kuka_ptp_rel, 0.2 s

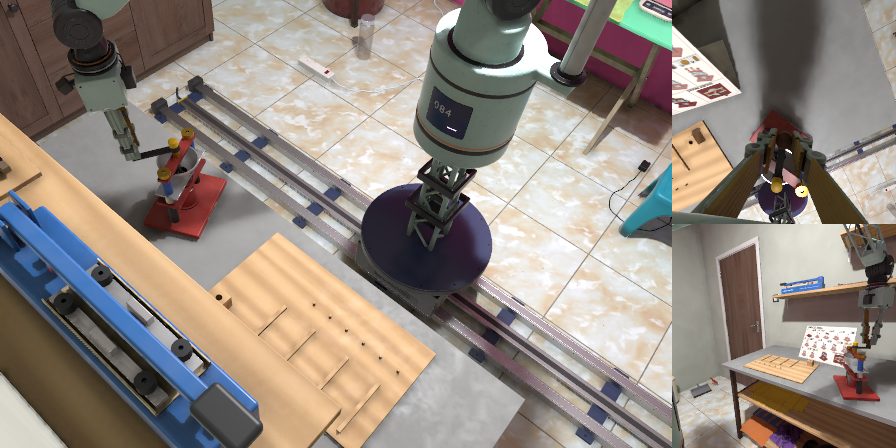R joints 29 54 79 1 52 5, 819 -438 244, -6 5 -100, -57 -82 0, 28. Torso joints 273. Camera 1284 482 1262, -49 -34 -80, -65 76 7

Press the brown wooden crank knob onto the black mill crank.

PTP_REL {A1 -0.02, A2 -0.44, A3 -0.17, A4 0.00, A5 0.60, A6 0.03}
GRIP(18.8)
